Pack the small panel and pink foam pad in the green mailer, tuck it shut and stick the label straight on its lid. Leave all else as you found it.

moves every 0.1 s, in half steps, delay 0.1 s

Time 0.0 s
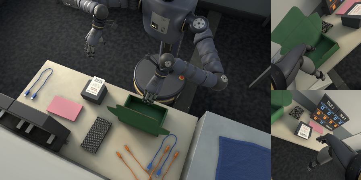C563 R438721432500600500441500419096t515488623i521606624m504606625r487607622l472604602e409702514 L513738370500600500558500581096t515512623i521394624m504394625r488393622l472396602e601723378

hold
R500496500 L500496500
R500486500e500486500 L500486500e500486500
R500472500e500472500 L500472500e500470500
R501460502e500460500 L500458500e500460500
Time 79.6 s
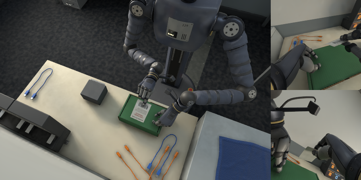C563 R504725348466550420480413454000t515540624i517551625m506545563r490543556l478542551e484752460 L519750337451584521540501592011t515472624i515435625m507456574r490460566l478461559e634723361

R511528514 L514464489i499492500e495480481
R511526514 L519446488i500501500
R510520513 L520448490i501505500
L517460492i501506500
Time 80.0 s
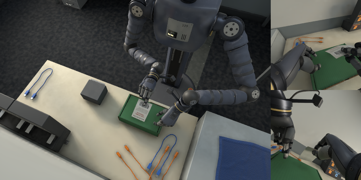C563 R505730351466550421480414454000t515540624i517551625m506545563r490543556l478542551e485752465 L522742335451585521540500592017t515474624i514427626m507456574r490460566l478461559e637718358

L511474494
hold
hold
R502502499 L502502499
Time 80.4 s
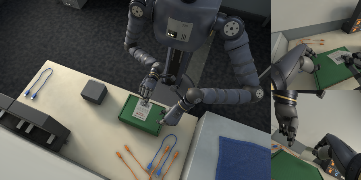C563 R506731352466550421480414454000t515540624i517551625m506545563r490543556l478542551e485752465 L524737334451585521540500592015t515474624i515432626m507456574r490460566l478461559e638716357

hold
hold
R502512499496504488500 L493510500
R499522498490506477500 L484516502
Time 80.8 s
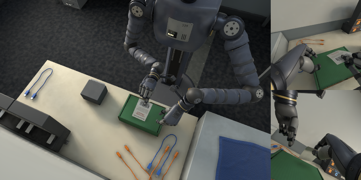C563 R506731351467550420477414455000t515541624i517551625m506545563r490543556l478542551e486752465 L523737334451585521540500592015t515474624i515432626m507456574r490460566l478461559e637717357

R501538502491504479500 L481520505
R504548505494502489500 L481520505
R507554512 L481518505
R511554517499500498500 L482518503
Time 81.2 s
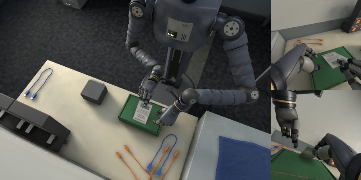C563 R506740353470550419467414460000t515541624i517551625m506545563r490543556l478542551e487752469 L518741335451585522540500592015t515474624i515432626m507456574r490460566l478461559e632720357

R511550517e484494525 L484518502
R509544516e483494521 L486516501
R504528509 L493510500
hold
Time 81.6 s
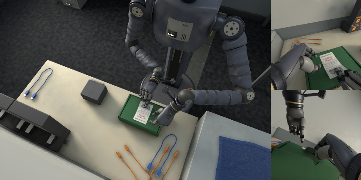C563 R507749356470550418467415460000t516540624i517551625m506545563r490543556l478542551e486752472 L515743336451585522540500592015t515474624i515432626m507456574r490460566l478461559e629721357

L503502500
hold
hold
hold
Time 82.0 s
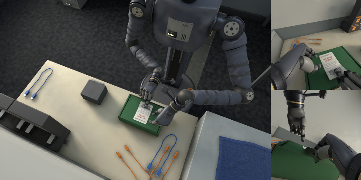C563 R507749356470550418467415460000t516540624i517551625m506545563r490543556l478542551e486752472 L515744336451585521540500592015t515474624i515432626m507456574r490460566l478461559e629722357

L482506506
L462510513
L451514518
L448516517e435514497
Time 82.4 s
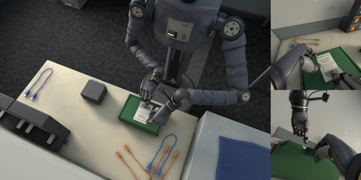C563 R507749356470550418467415460000t516540624i517551625m506545563r490543556l478542551e487752472 L508745338451585522540500592015t515474624i515432626m507456574r490460566l478461559e623724357

L458522517
L471526512
L486528505500500500500
L497524502
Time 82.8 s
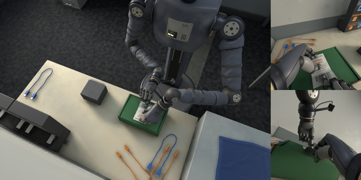C563 R507749356470550419467415460000t516540624i517550625m506545563r490543556l478542551e487752472 L501749341451585522540500592015t515474624i515432626m507456574r490460566l478461559e616726358

L503520500
hold
hold
R502502499
Lt498500500
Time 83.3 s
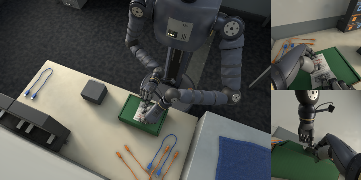C563 R507749356470550419467415460000t515540624i517550625m506545563r490543556l478542551e486752472 L501750340451584521540501592015t516474624i515433625m507456574r490460566l478461559e616727358

hold
Li499500500
R500502497
hold
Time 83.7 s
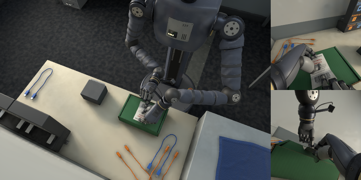C563 R507749356470550418467415460000t515540624i517550625m506545563r490543556l478542551e486752472 L501750340451584521540501592015t516474624i515433625m507456574r490460566l478461559e616727358

Lt497499501
Ri502488495
Rt503508497i502492497
Rt501501499i501499499
Rt500497500i500502501 Lt497501500
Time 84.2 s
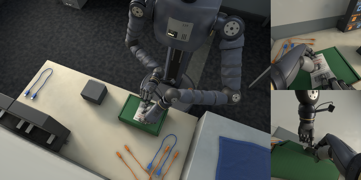C563 R507749356470550418467415460000t515540624i517551625m506545563r490543556l478542551e486752472 L501750341451584522540500592013t516473625i515432625m507456574r490460566l478461559e616727358

Rt500496500i499504501
Rt500495500i499505500
R502504499t500495500i499505500m500500501r500500501
Rt501492500i499509500m500499505r500499502l500500503
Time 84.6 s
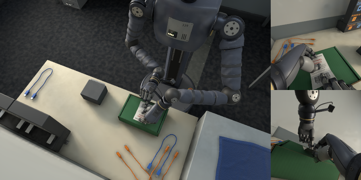C563 R507749356470550418467414460000t515535624i516555626m506545563r490543556l478542551e486752472 L501750341451584522540500592014t516473625i515433625m507456574r490460566l478461559e616727358

Rt501492500m500499504r500498506l500499504 Lt496501500
Rt500491501i499505500m500499507r500499504l501498506 Lt496501499
Rt500491502m500501504r500497504l501498504
Rt500491502m500501504r500498504l500500502 Lt496501499
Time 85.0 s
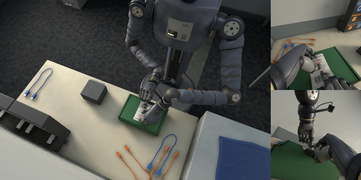C563 R507749356470549418467414460005t515533623i515563626m507544570r490541561l479540557e486752472 L501750341451584521540500592014t516474624i515433625m507456574r490460566l478461559e616727358

R505504504t500491502m500500502l500500502 Lt496501500
R509504508t500490502m500500502
R510504513r500501501 Lt498500500i500501500
R512502516m500500502r500501501 Lt499495499i501505499m500500499r500499499l501500499
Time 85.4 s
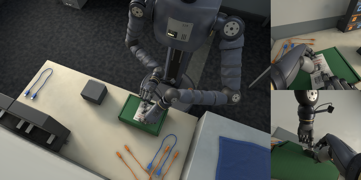C563 R507748356470549418467414461007t515532624i515563626m507545572r490539565l478540559e487752473 L501750340450584521540500592015t516475624i515434625m507456574r490460566l478461559e616727358

R513502520t500490502r500501501l500499501 Lt500492499i501507499m500500497r500500497l501500497
R514500522t500491501 Li501506499
Rm500499501r500500501 Lm500500497r500500497l501500497
Rl501500500 Lt498499500i499497501m500500497r500500497l501500498
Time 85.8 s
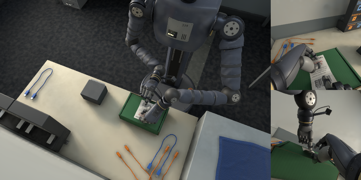C563 R509747360470549418467414460010t515528625i515563626m507544574r490540566l478539560e487752475 L501750341451584521540500592004t518468623i517442623m507456571r490460563l479461556e616727358

Lt498501500i499495501m500500497l500499498
Rt499495501 Lt498502500i499494501r500499499
R503506500t499489500i500507500 Lt498503501m499500500l500499500
R508498514t499481499i500513500 Li499493502m500500502r500499501l500500502
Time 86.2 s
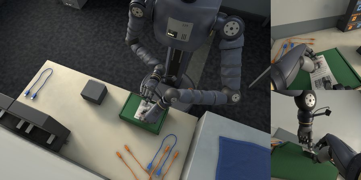C563 R509747360470549418467414460012t516527625i515564626m507543575r490540566l479539560e487751475 L501750341451584521540500592005t518468623i517441623m506456568r490460561l479460555e616727359

R511490527503502500500t499480499 Lt498504501m500500503r500500502
R505484539503506500500t499482499 Lt497504501r500500502l500501502
R494478548501510502500i500501500 Lm500500502r500500502
R479470551500516500500t500499500 Ll501500501
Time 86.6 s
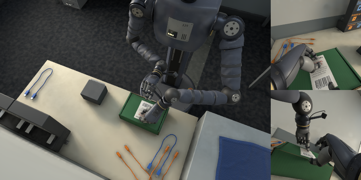C563 R510743368467550420466415461038t515507623i515576626m507543574r490540566l479539560e488751481 L501750341451584521540500592005t518468623i517441623m507456571r490460563l478461557e616727358

R469468551500520500500t500510501 Lm500500502r500500501
R470472543500518500500t501512501 Ll500500501
R476480531500514500500t500509500 Lt497505501i498493502r500500501
R487490515t500505500i500499500
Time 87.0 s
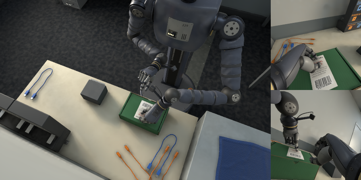C563 R503737378458550424461415465027t515517624i515575626m507543574r490540566l479539560e490749488 L501750341451584521540500592005t518468623i516440624m507456573r490460564l479461558e616727358

R497500502501504502500 Li499493502
hold
hold
hold
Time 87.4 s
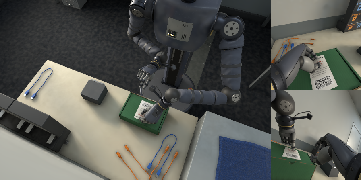C563 R502736379456550425461415466024t515519624i515574626m507543574r490540566l479539560e490749489 L501750341451584521540500592006t518469624i517440624m507456573r490460565l478461558e616727358

L504512499
L506496501
L506480505t498505501i499492502m500500501r500500501l501500501
L513478523t499504500
L523488543i499497500m500500501r500500501
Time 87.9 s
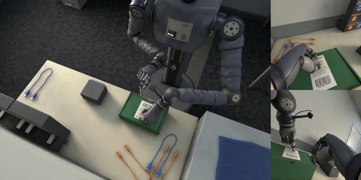C563 R502736378456550425461415466024t515519624i515574626m507543574r490540566l479539560e490749489 L501747342451585522540500592013t515473624i516433626m507456573r490460565l479461559e616727358

L525504549
L520514540
L511526522
L505528506
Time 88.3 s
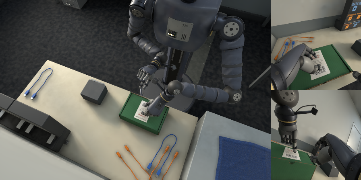C563 R502736379456550425461415466024t515519624i515574626m507543574r490540566l479539560e490749489 L505748351451585521540500592016t515475624i515431626m507456574r490460566l479461559e620730362

L503520500
hold
L503512500
hold
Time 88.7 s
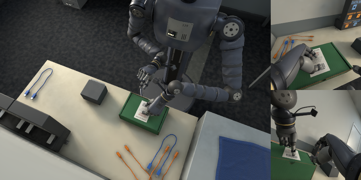C563 R502736379456550425461415466024t515519624i515574626m507543574r490540566l479539560e490749489 L505750351451584521540501592016t515475624i515432625m507456574r490460566l479461559e620730362

L503508500t500505500i500495500
L504488499t500513500i500484500e485490487
L510466493i500483499
L532452476i500490500
L554452462i500499500
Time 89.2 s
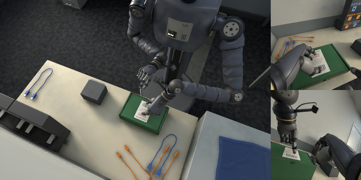C563 R502736378456550425461415466024t515519624i515574626m507543574r490540566l479539560e490749489 L508744350451585521540500592036t515487624i515416625m507456574r490460566l479461559e622727359

L570450449i500503500
L574452446i500503500
L576452445
L573454447e553450487
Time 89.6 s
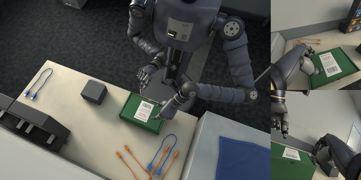C563 R502736378456550425461415466024t515519624i515574626m507543574r490540566l479539560e490749489 L523733339451585521540500592036t515488624i515419625m507456574r490460566l479461559e636717357

L562462456
L547472466
L527488482
hold
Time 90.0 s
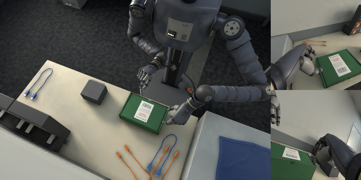C563 R502736378456550425461415466024t515519624i515574626m507543574r490540566l479539560e490749489 L533727332451585521540500592036t515488624i515419625m507456574r490460566l479461559e645710357

hold
hold
hold
hold
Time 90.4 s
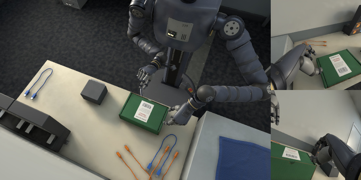C563 R502736378456550425461415466024t515519624i515574626m507543574r490540566l479539560e490749489 L533727332451585522540500592036t515488624i515419625m507456574r490460566l479461559e645710357

hold
L502504499
hold
hold
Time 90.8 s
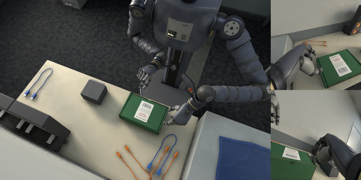C563 R502736378456550425461415466024t515519624i515574626m507543574r490540566l479539560e490749489 L533727332451585522540500592036t515488624i515419625m507456574r490460566l479461559e645710357

hold
